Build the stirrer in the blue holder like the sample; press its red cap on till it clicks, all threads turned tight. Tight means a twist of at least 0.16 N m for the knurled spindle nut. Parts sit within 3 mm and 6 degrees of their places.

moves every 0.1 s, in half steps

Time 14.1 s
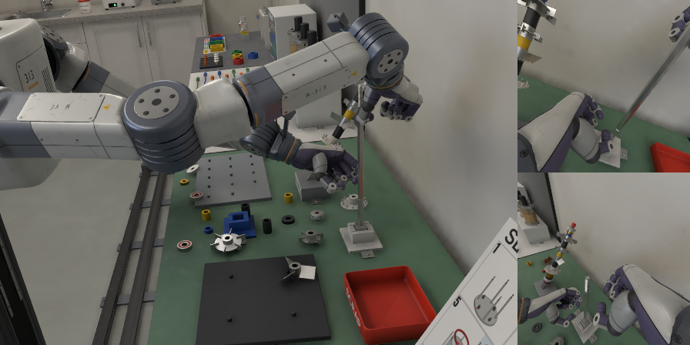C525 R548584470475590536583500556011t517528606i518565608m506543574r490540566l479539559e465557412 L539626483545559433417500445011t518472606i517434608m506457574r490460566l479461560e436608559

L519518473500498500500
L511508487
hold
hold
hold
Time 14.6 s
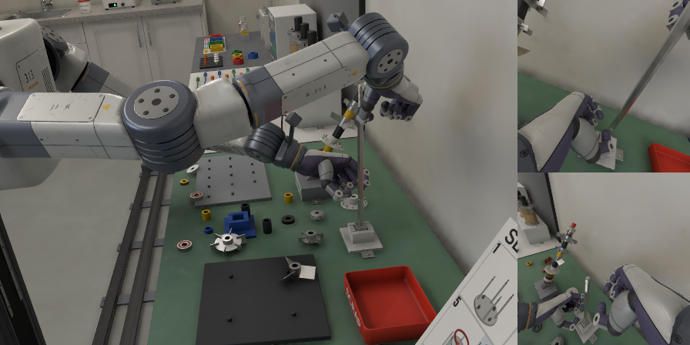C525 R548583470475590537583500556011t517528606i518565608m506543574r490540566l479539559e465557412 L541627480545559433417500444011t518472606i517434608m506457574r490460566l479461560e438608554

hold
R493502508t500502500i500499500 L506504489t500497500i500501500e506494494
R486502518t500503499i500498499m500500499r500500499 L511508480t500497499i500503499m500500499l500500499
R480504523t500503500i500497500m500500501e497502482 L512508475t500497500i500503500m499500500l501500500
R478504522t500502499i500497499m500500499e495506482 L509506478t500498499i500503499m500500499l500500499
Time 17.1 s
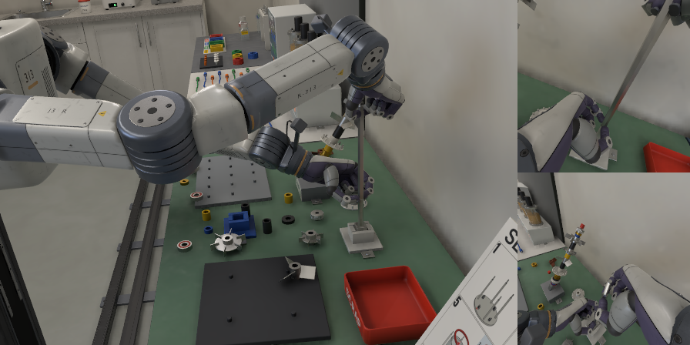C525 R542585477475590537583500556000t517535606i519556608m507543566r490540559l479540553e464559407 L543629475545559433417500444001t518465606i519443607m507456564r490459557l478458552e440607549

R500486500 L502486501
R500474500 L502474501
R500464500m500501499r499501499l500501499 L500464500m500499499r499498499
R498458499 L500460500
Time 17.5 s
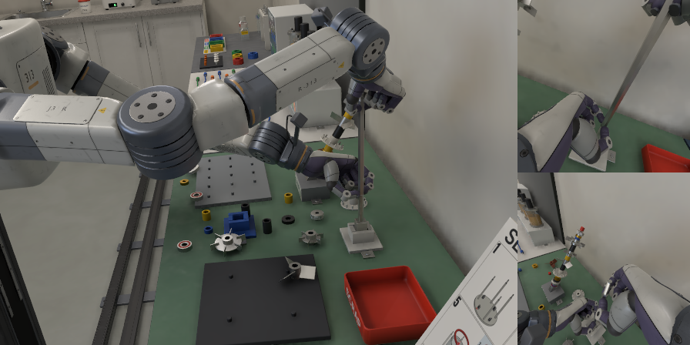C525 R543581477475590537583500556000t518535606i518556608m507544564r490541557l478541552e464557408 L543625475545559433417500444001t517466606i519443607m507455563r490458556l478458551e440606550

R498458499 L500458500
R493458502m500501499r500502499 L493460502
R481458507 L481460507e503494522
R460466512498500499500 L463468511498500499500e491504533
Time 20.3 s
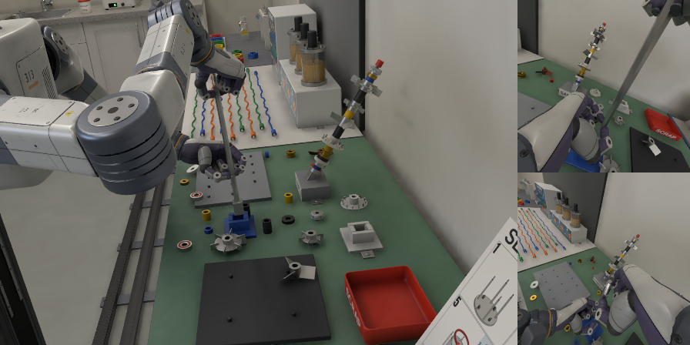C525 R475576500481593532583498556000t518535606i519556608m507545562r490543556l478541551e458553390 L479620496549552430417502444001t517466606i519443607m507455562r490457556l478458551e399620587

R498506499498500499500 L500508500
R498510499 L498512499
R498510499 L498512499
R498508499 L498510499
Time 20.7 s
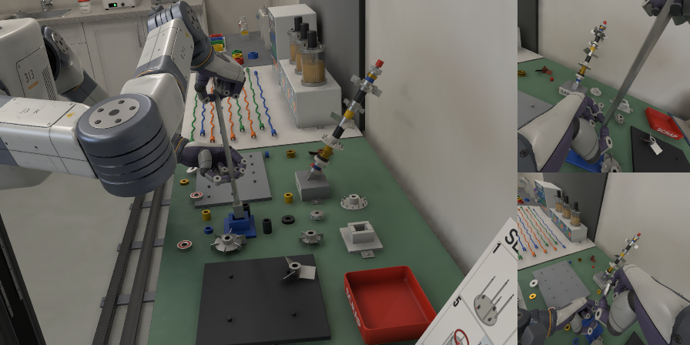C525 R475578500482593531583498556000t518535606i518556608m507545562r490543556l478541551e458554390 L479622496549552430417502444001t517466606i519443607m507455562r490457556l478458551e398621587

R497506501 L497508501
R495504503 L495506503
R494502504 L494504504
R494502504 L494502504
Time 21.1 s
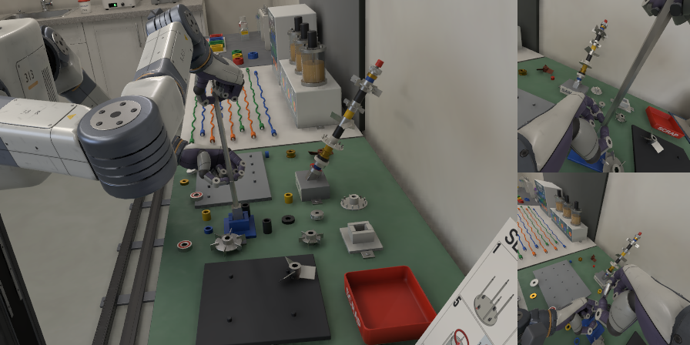C525 R474579501481593531583498556000t518535606i518556608m507545562r490543556l478541551e458555390 L478623497549552430417502444001t517466606i519443607m507455562r490457556l478458551e397621588

L496500505
R500502500502500501500 L499504502e504496506
R504504495 L500506500501500503500t501490495i501508496e508496502
R507506492501500503500 L503508499503500503500
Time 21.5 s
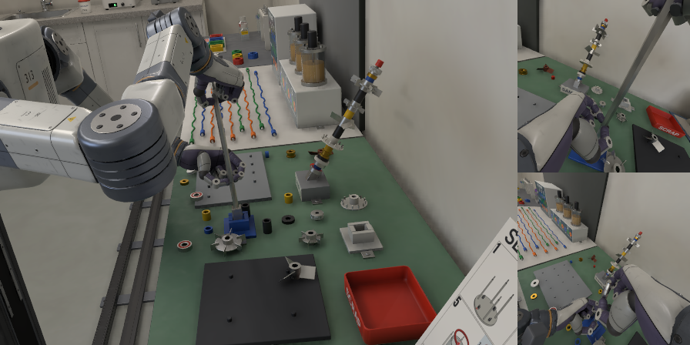C525 R474580501481593532583498556000t518535606i518556608m507545562r490543556l478541551e458555390 L478624497548553430417502444001t517465606i518443608m507455562r490457556l478458551e397620589

R509504492501500503500 L503506497503500503500
R509506492503500503500 L503506497
R509506492503500503500 L503506497501500503500
R507506492503500505500 L503508497503500503500
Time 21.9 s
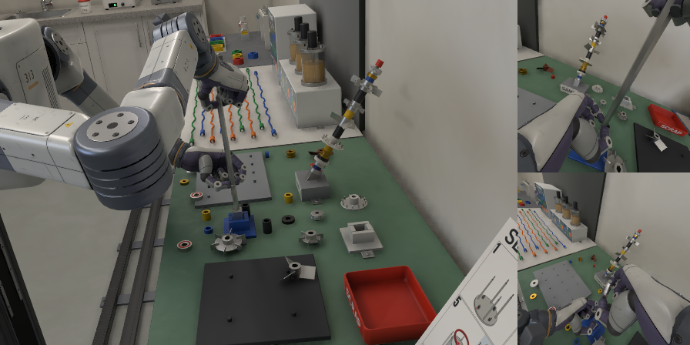C525 R476582499479592533583498556000t518535606i518556608m507545562r490543556l478541551e457557388 L478626496547555431417501444001t517465606i518443608m507455562r490457556l478458551e398621588

R506506494 L503508497503500503500
R506506494503500503500 L503508497503500503500
R508508494 L503508497
R509508492503500503500t501508497i502491494 L503508497503500503500
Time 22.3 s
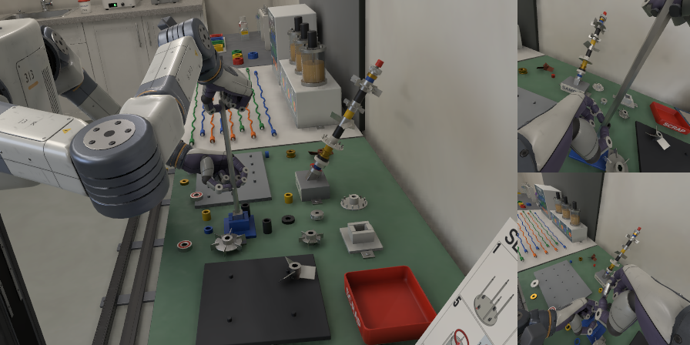C525 R477583498477591535583499556000t518535606i518556608m507545562r490543556l478541551e456559387 L479627496546557432417501444001t517465606i518443608m507455562r490457556l478458551e399621587

R509508492 L503508497
R506508494503500503500t501507497i502492495 L503508497503500503500t502491496i502507496
R503506497501500503500t501503499i501496498 L503506499501500503500t501496498i501503498
Rt500499500i500501500 Lt500501500i500499500
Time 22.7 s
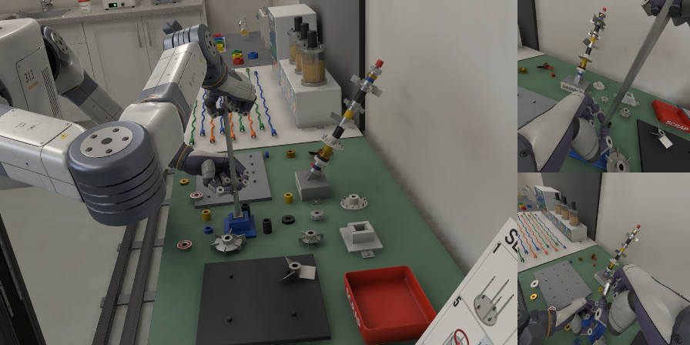C525 R478585497476590537583500556001t518535606i519556608m507545562r490543556l478541551e455561385 L479629496545559433417500444001t518465606i519443608m507455562r490457556l478458551e400621586

Rt500497500i499503500 Lt500503500i499497500
Rt500495500i499505500 Lt500505501i499495500
Rt500492501i499509500m500499504r500499502l500499502 Lt500508502i499492500m500501504r500501502l500501501
Rt500495500m500499506r500498506l501497503 Lt500504500m500501506r500502506l500500503
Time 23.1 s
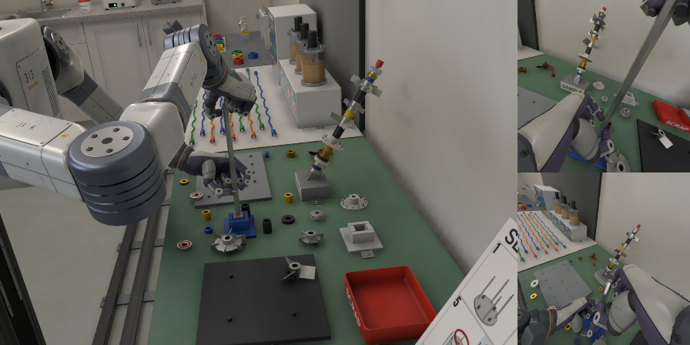C525 R478585497476590536583500556010t518528607i518563608m507544564r490542557l478541552e455560385 L479629496545559433417500444011t518472608i518437608m507455564r490457557l478459552e400621586

Ri499504500r500499505l501498505 Lr500502504l500501504
Rt500501500m500500506r500499503 Lm500500506r501503504l501503504
Rt500501500m500500506r500500502 Lm500500506r501502504l501502505
Rr500500502l500500502 Lm500501505
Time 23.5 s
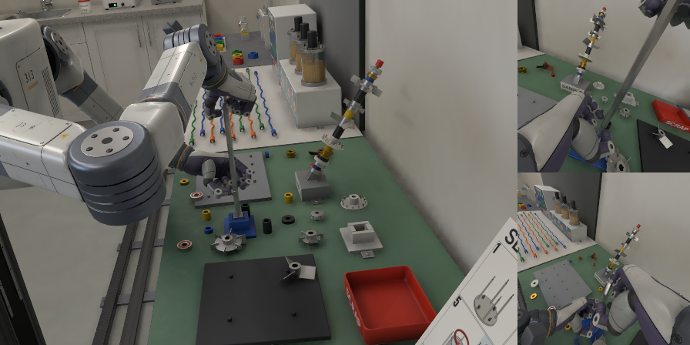C525 R478585497476590536583500556012t518528607i517566608m507544572r490541562l479539556e455560385 L479629496545559433417500444012t518472607i518434608m507456572r491461563l478461557e400621586

Rm500500503r500500502 Lr500500502
Rr500500502l500500502 Lr499500502l500500502
Rr500500502
Rr500500502l501500502
Lr500499501
Rr500499501
Rr500499501
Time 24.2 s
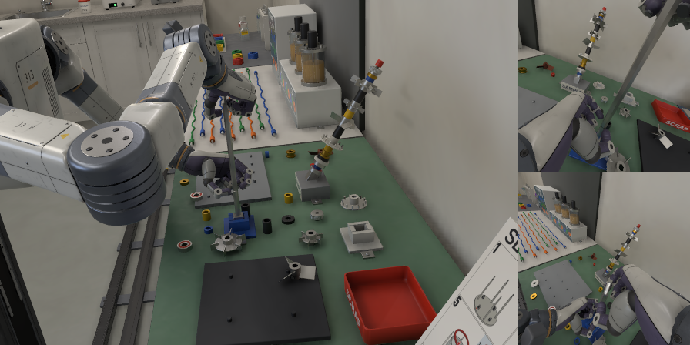C525 R478585497476590536583500556011t518529606i517566608m507544574r490541565l479539560e455560385 L479629496545559433417500444011t518472606i518434608m507457574r490460566l478461560e400621586

hold
hold
R507494490 L493494510
R514486477 L484486524
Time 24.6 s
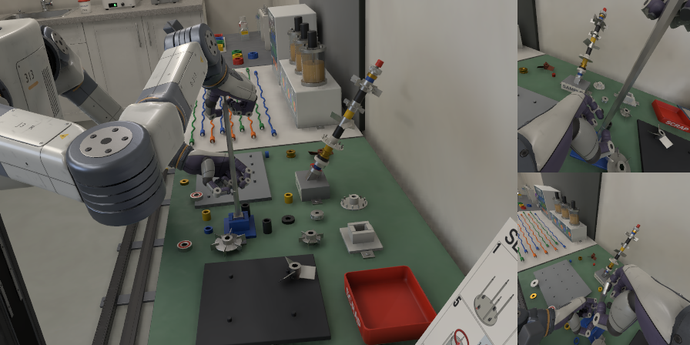C525 R479584496476590536583500556011t518529606i517566608m507544574r490540566l479539560e454560385 L478628497545559433417500444011t518472606i518434608m507457574r490460566l478461560e400621586

R522480465 L476478541e481474544
R522480459 L473474550502502501500e480466555
R511490459e479490468 L481478553507508498500e480456561
R494506467 L491486548513514494500e484450562
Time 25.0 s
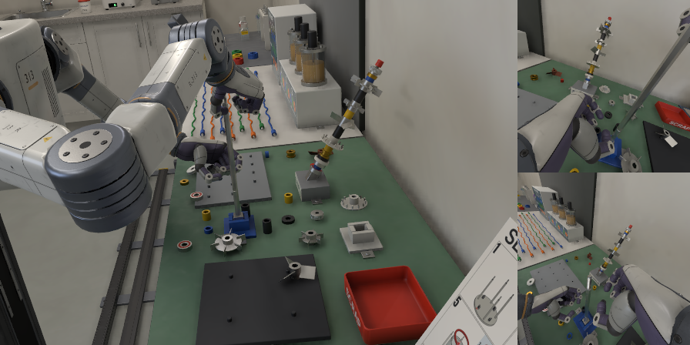C525 R482581488476590536583500556011t518529606i517566608m507544574r490540566l479539560e451559380 L474624506544560433415502447011t518472606i518434608m507457574r490460566l478461560e396615596

R473522474500498500500 L502494547520522490500
R454538479498496499500 L508498547523526488500
R439552480498494499500 L513498550525528487500
R428564481498494499500 L513498552525528487500
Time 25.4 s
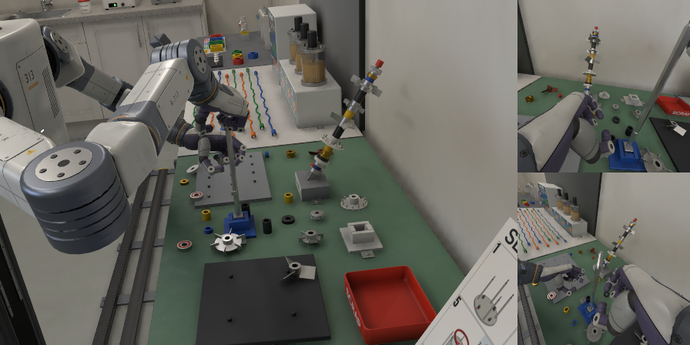C525 R472589484475590535581500558011t518529606i517566608m507544574r490540566l479539560e446561374 L476624516537567436408517464011t518472606i518434608m507457574r490460566l478461560e393602608

R422574487498494499500 L513500552527528488500
R423580498499494497500t499494500i499505500 L511500550527528488500
R433582520499492497500t499492501i499507500 L512500548527528488500
R443582540498492499500 L513500550526528485500
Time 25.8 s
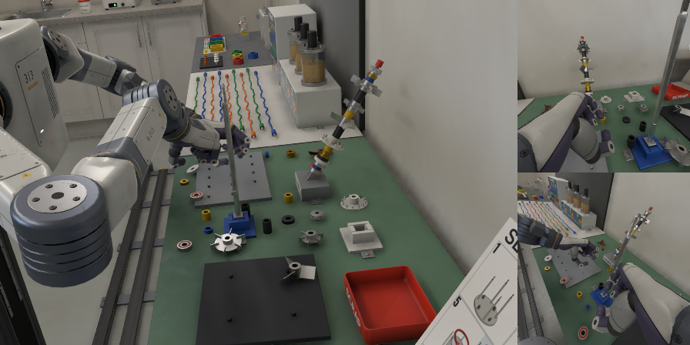C525 R458605485475591533579499562020t517523607i517571608m507544574r490540566l479539560e441569370 L478624526532576443406530487011t518472606i518434608m507457574r490460566l478461560e391589617

R458578564498494499500t500497500e534552557 L513500550525528487500
R475572578496494499500 L513500552525528487500
R489566593496494499500t500500499 L513500552527528488500
R500558597499494497500 L511502550527528488500
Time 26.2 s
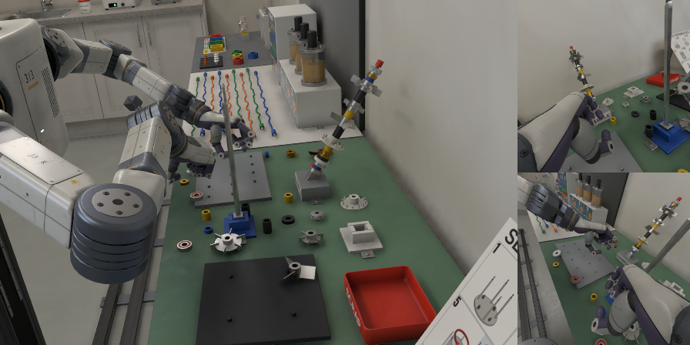C525 R453619501474592530576500565022t517521606i516573608m507544574r490540566l479539560e449580384 L480624537529583451408539511011t518472606i518434608m507457574r490460566l478461560e389577622

R505554602499494497500 L512500548527528488500
R509550597499494497500 L510500547525528487500
R507542582e521526585 L510500541522524490500
R504534564499496497500 L508500534518520491500
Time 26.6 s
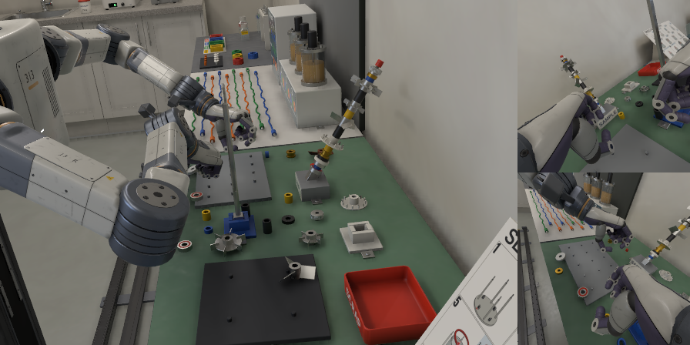C525 R454629519474592528573500568022t517521606i516573608m507544574r490540566l479539560e455588404 L482624546528587460415542533011t518472606i518434608m507457574r490460566l478461560e389567624

R504528554 L506500527517518493500
R501526542500498500500 L504500527515516492500
R499526529500498500500 L507500525515514492500
R498526520 L505502523513514494500
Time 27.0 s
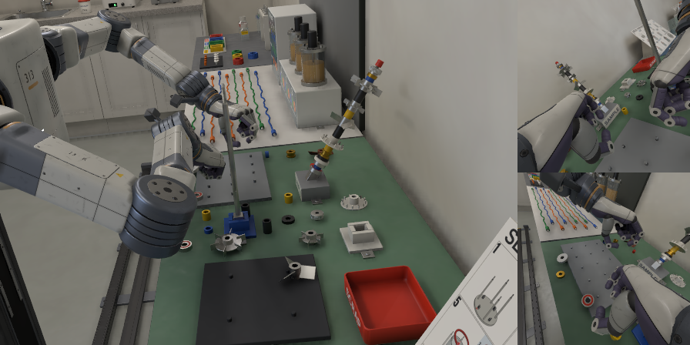C525 R455634527474593527572501569022t517521606i516573608m507544574r490540566l479539560e456591413 L483624551529590466422542546011t518472606i518434608m507457574r490460566l478461560e392558624

R496524518 L505502523513514494500
R497522516 L505500525514514494500
R496520511 L505502529516516495500e519450493
R495518509 L505500531517516493500e510470495
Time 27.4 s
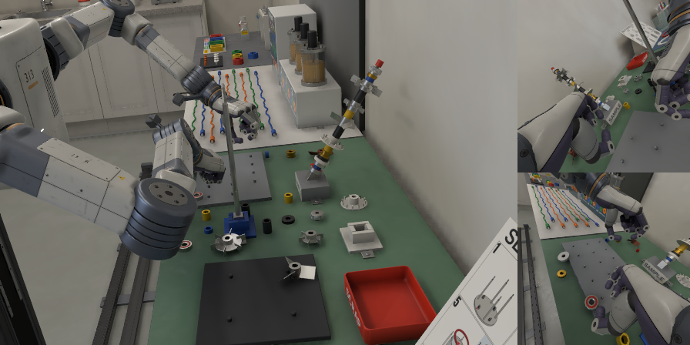C525 R454639530474593527572500570022t517521606i516573608m507544574r490540566l479539560e455594416 L485624557530591472429541558011t518472606i518434608m507457574r490460566l478461560e397547623

R496514507 L504504533517518493500e501488498
R497510503 L507506538520522492500e496496501
L509508545525526489500t500502500i500498500e500496500
L509508549527528488500e500494500
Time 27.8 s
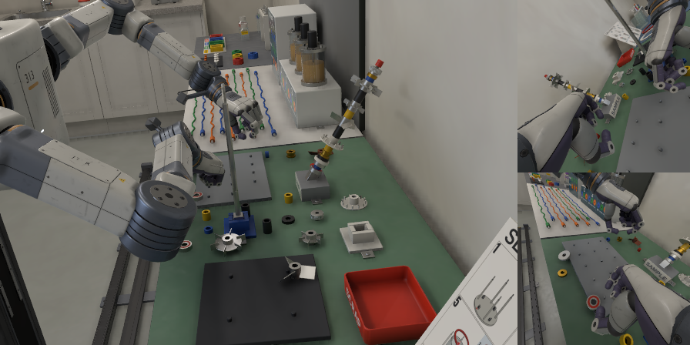C525 R453640530474593527572500569022t517521606i516573608m507544574r490540566l479539560e455596417 L486625565532593480442536573013t518473606i518433608m507457574r490460566l478461560e397545623

L506512548527528488500
L506514548527528488500e497508501
L506516546527528488500e492516504
L506520548527528488500e497524503
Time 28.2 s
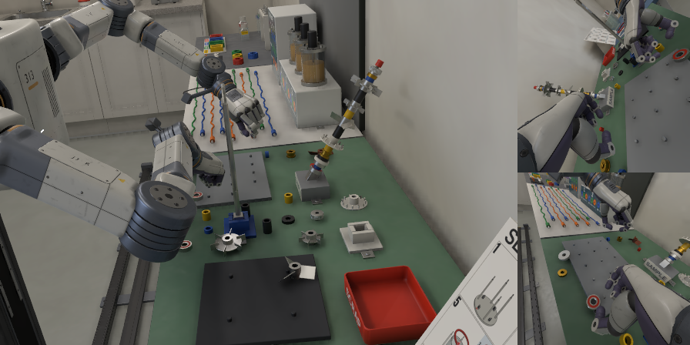C525 R453640530474593527572500569022t517521606i516573608m507544574r490540566l479539560e455596416 L487628575538592491461525589014t518474606i518432608m507457574r490460566l478461560e396546623

L504520547527530488500e497524503
L504522547528530486500e495520503
L502524545525528487500e499520502
L505526542525526487500e502520501
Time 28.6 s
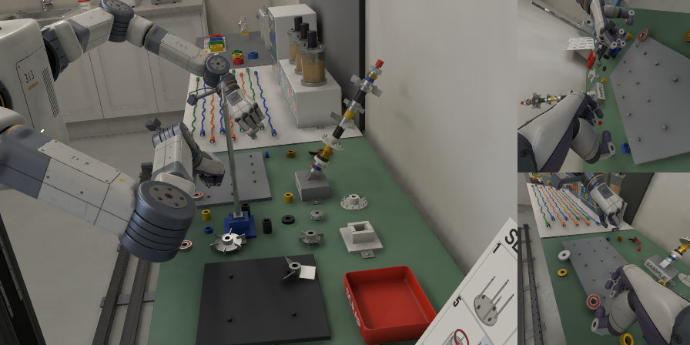C525 R453640530474593527572500569022t517521606i516573608m507544574r490540566l479539560e455596416 L488633585545589499481511598014t518474606i518432608m507457574r490460566l478461560e396551623

L507528538523524488500e506518500
L513534531518518491500e518516497
Re498500499 L515536524512512495500e525516493
L518536516
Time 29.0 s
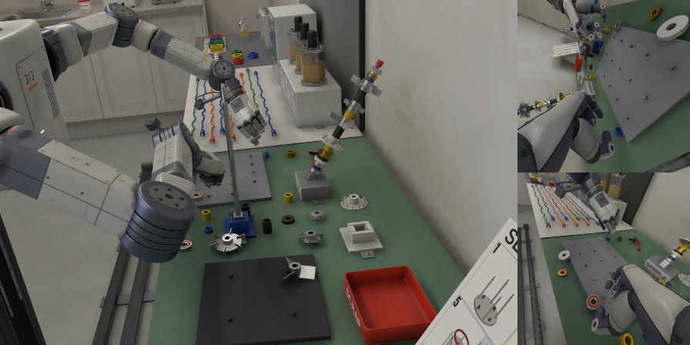C525 R453640530474593527572500569022t517521606i516573608m507544574r490540566l479539560e455596416 L491639591550587503493500600014t518474606i518432608m507457574r490460566l478461560e399554623

L514528509
L510516503
hold
hold
R499502502
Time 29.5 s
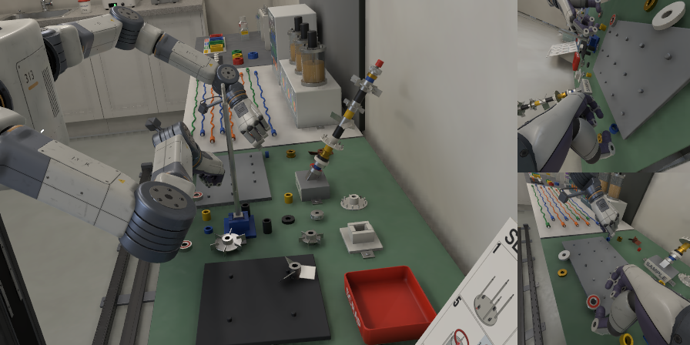C525 R453640530474593527572500569022t517521606i516573608m507544574r490540566l479539560e455596416 L493642591550587504493500600014t518474606i518432608m507457574r490460566l478461560e402556622

R496512507
R491526510e494510511
R487534513e492514512
R488534511
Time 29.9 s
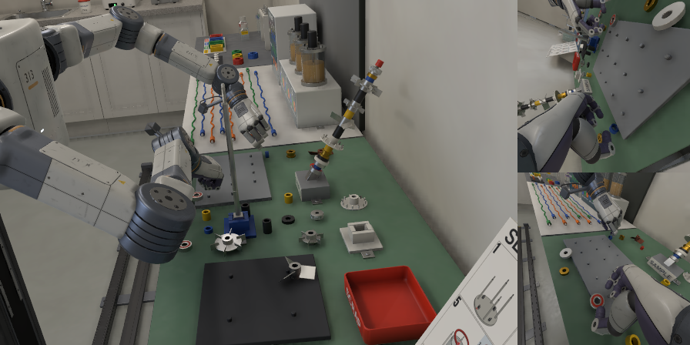C525 R452644532474593527572500570022t517521606i516573608m507544574r490540566l479539560e454598418 L492642591550587504493500600014t518474606i518432608m507457574r490460566l478461560e402556622

R491530510
R494524504
R497520501
R497516501
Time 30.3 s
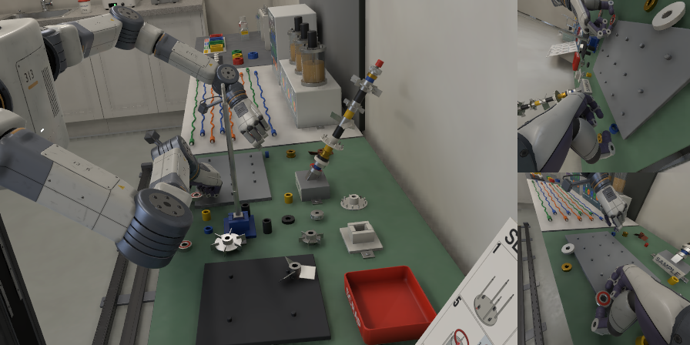C525 R450649533474593527572500570022t517521606i516573608m507544574r490540566l479539560e452601419 L492642591550587504493500600014t518474606i518432608m507457574r490460566l478461560e402556622

R500510500
hold
hold
Rt500505500i500495500
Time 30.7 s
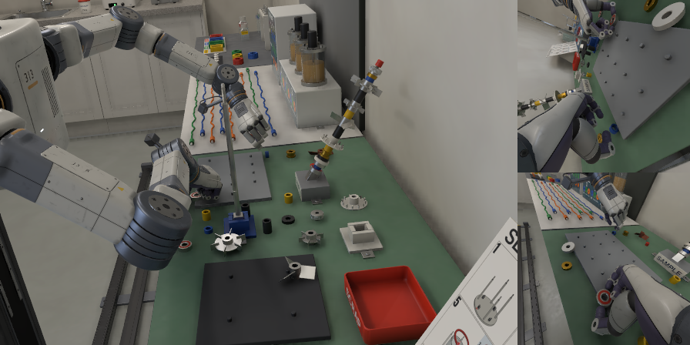C525 R450651533474593527572500570022t517521606i517572608m507544574r490540566l479539560e451601420 L492642591550587504493500600014t518474606i518432608m507457574r490460566l478461560e402556622

hold
R500502500
Rt499498500i500498500
Rt500499499r500500499l500500499
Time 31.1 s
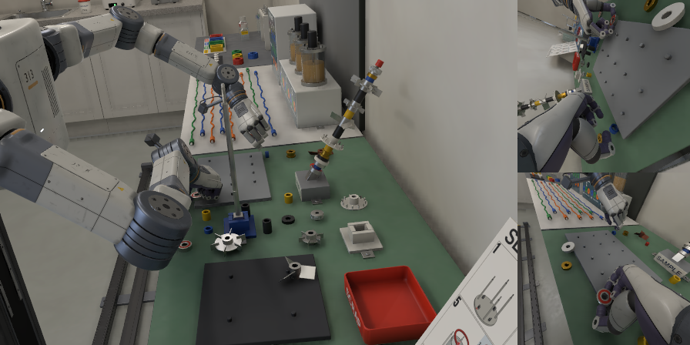C525 R451651533474593527572500569018t517524606i517569608m507544574r490540566l479539560e451601420 L492642591550587504493500600014t518474606i518432608m507457574r490460566l478461560e402556622

Rt500502499i500496499m500500497r500500497l500500497
hold
Rt500504500m500500497r500500497l501500497
R500498500i501496499m500500497r500500497l501501497
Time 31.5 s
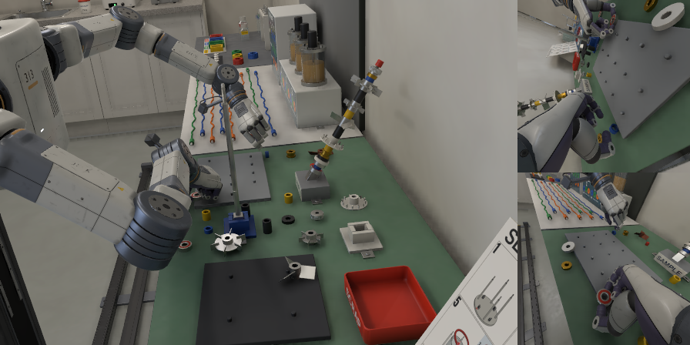C525 R450651533474593527572500569016t517525606i517568607m507544571r490540563l479539556e451601420 L492642591550587504493500600014t518474606i518432608m507457574r490460566l478461560e402556622

R500492500t500502499i500497499m500500497
R500482500m500500497r500501498
R500470500t500501499l500501499
R501462496
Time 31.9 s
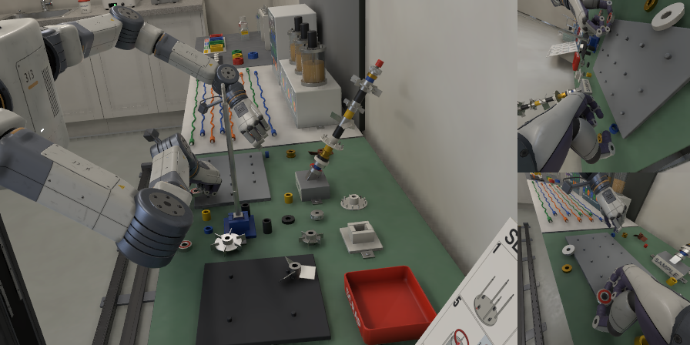C525 R450647533474593527572500569016t517525606i517568608m507544568r490541560l479540554e452600419 L493642591550587504493500600014t518474606i518432608m507457574r490460566l478461560e402556622

R503450484500502500500
R505438470500504500500e516468471
R508428448500504500500e516458451
R511428428500504500500e512452430
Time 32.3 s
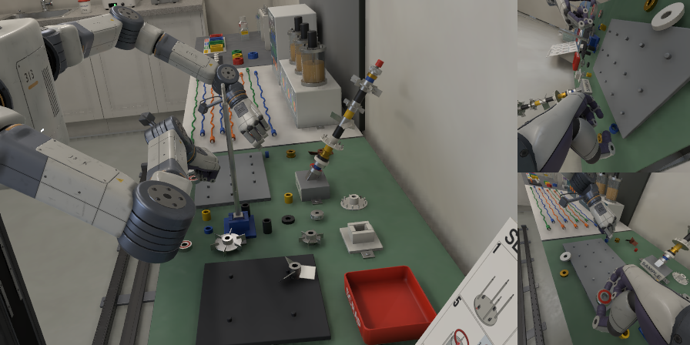C525 R452634526475593527574500568016t517525606i517568608m507544567r490541560l479541554e455595414 L493642592550587503493500600014t518474606i518432608m507457574r490460566l478461560e402556622

R513426414500504500500
R514424412500504500500
R514422410500504500500l500500501
R514424410500506500500t500502499
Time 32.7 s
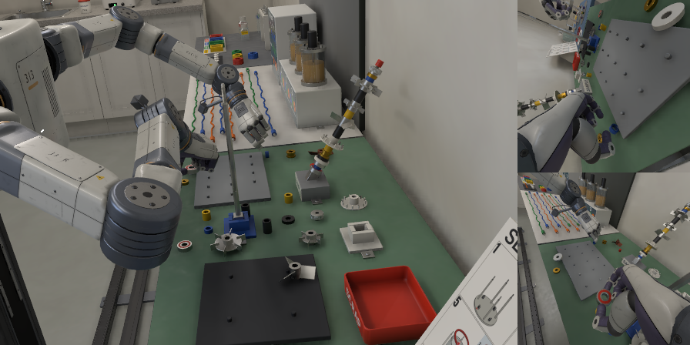C525 R454619508476593529576499565016t517525606i517568608m507544567r490541560l479541554e454585397 L493642591550587503493500600014t518474606i518432608m507457574r490460566l478461560e402556622

R514426410i501496499m500500499r500501499l500500499e478436413
R516424411499504502500t500503499m500500498r499501498
R518422411499504502500i501495498
R519422416499506502500l500500499
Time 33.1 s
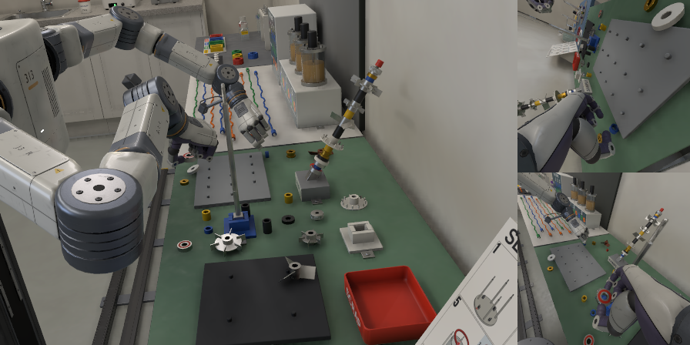C525 R458604490477593530578500562016t517525606i517568608m507544566r490542559l478541553e448572380 L493642591550587503493500600014t518474606i518432608m507457574r490460566l478461560e402556622

R528416425m500501499r500501499
R541410440498504499500
R558410464498504499500
R568410484500506500500t500502499i500496499
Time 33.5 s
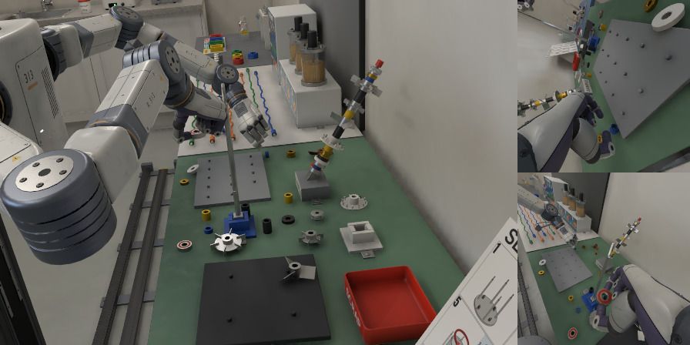C525 R466586480478593530580500560016t517525606i517568608m507545565r490543558l478541553e443562370 L492642591550587504493500600014t518474606i518432608m507457574r490460566l478461560e402556622

R577414502e526456525
R577420514500504500500
R571430521500504500500i501495498
R558442523500504500500t500501500i501496499
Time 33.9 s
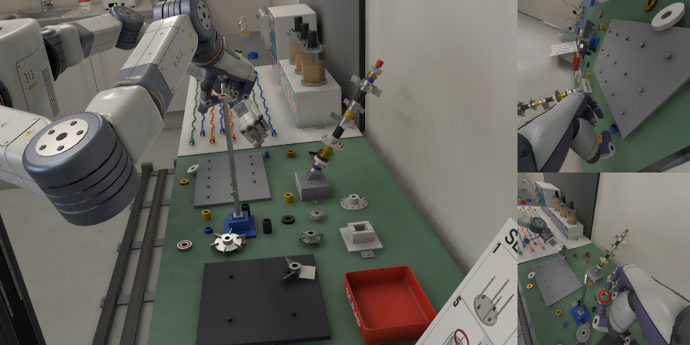C525 R481571482478593531582500557016t517525606i517568608m507545565r490543558l478541553e449554376 L493642591550587504493500600014t518474606i518432608m507457574r490460566l478461560e402556622

R537456529500504500500m500499501r500499501l501500501
R516470535m500499502r500499502
R499482535t500501499i500497499l501500502
R491492529m500500502
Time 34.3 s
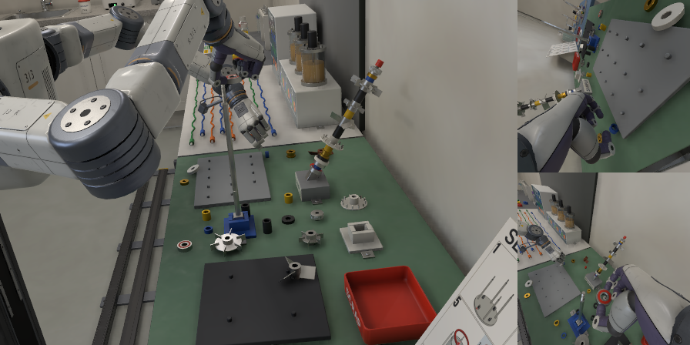C525 R484565489479593531583500556016t517525607i517568608m507544567r490542560l479541554e454550383 L493642591550587504493500600014t518474606i518432608m507457574r490460566l478461560e402556622

R491498516
hold
R500500500
hold
hold
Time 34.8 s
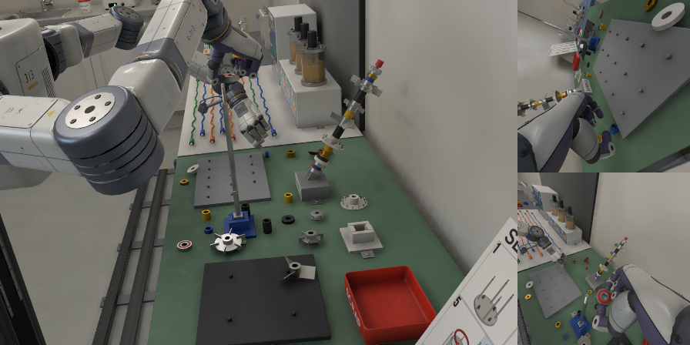C525 R483565490479593531583500556016t517525607i517568608m507544568r490542560l479541555e455550385 L493642591550587504493500600014t518474606i518432608m507457574r490460566l478461560e402556622

R492502512 L508510501
R484502522501500498500 L518522502500502500500
R479504531 L525530502
R479506531503500499500 L525532502500502500500
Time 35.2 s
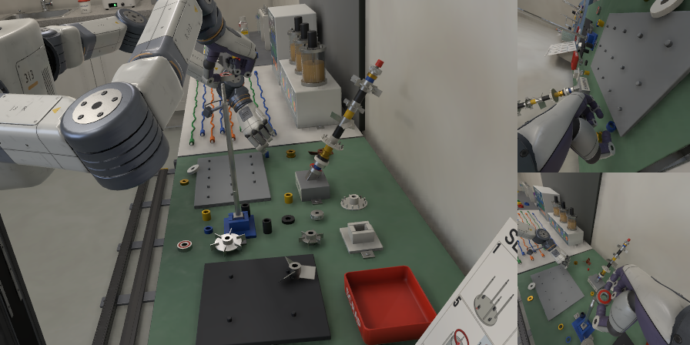C525 R480566495480593531583499556016t517525607i517568608m507544568r490542560l479541555e456550387 L496646592550587503494500600014t518474606i518432608m507457574r490460566l478461560e406558620

R484510522 L516528501
R490512511 L509522499
R496514505 L503516499
R497514501 L502514501t500495500i500505500
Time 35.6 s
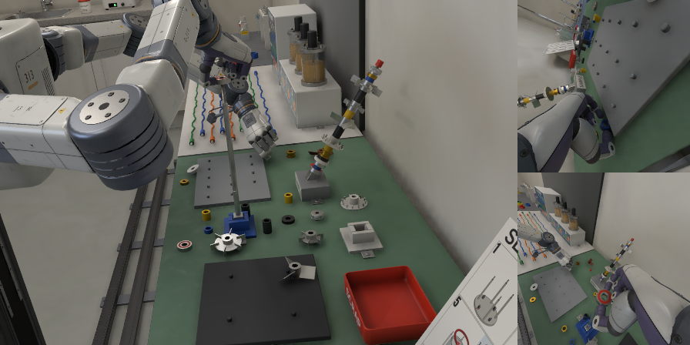C525 R479568497480593532583499556016t517525607i517568608m507544568r490542560l479541555e457551389 L498651592550587503494500600014t518474606i518432608m507457574r490460566l478461560e409561618

R500516500 L501508503
R500518500 Li500505500
R500526500e497508495 Lt500498500i501505500
R500532500e497508495 Lt499503500i500501500
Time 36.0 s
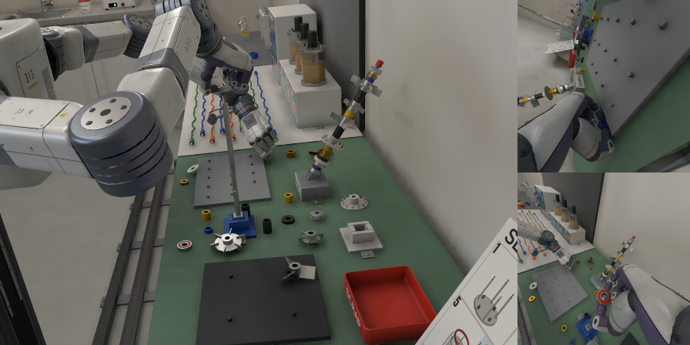C525 R479573497480592532583499556016t517525607i517568608m507544568r490542560l479541555e457553388 L498651592550587503494500600007t518470607i518438608m507457574r490460566l478461560e409562618

R501536498 Lt500500499i501502499m500500499r500500499l501500499
R500534500 Lt500498498i500502498m500500497r500500497l501500497
R500530500 Lt501496498i501504498
R500524500 Li500504499m500500497r500500497l501500497
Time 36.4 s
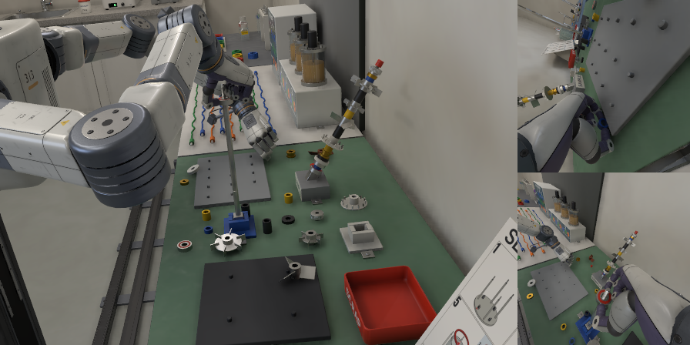C525 R479579497480592532583499556016t517525607i517568608m507544568r490542560l479541555e456556387 L498652592550587503494500600007t518469606i518438607m507457571r490460563l479461557e409562618

R500522500 Lm500500497r500500497l501500497
R500526500 Li501504499m500500497
R500538500 Li501505498m500500497r500500497l500500498
R500552500 Lt499498500m500500497l500499498
